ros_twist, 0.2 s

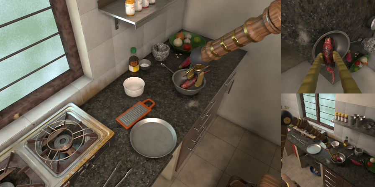R 735 -316 98, 18 -48 -86, 93 -21 31, 43. Camera 394 653 947, 44 -56 -71, -79 -62 0

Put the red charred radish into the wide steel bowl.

twist: {linear: {x: 0.001, y: -0.002, z: -0.064}, angular: {x: 0.00, y: 0.00, z: 0.00}}
gripper: {position: 0.057}
